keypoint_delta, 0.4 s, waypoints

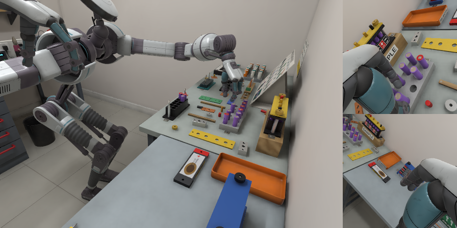R -299 136 499, 1 100 0, 98 -1 -19, 119, tips 21 -14 152, 30 130 154, 6 130 155. L 288 383 877, 0 100 1, -42 -1 91, 17, tips 21 -32 153, 23 -84 154, 8 -54 93. Base. Camera 1296, 1 49 87, 100 -2 0

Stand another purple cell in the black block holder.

R500500500499500500499500500t500500500i500500500 L525504493504499494496499500t500500500i500500500m500501500 B500500500
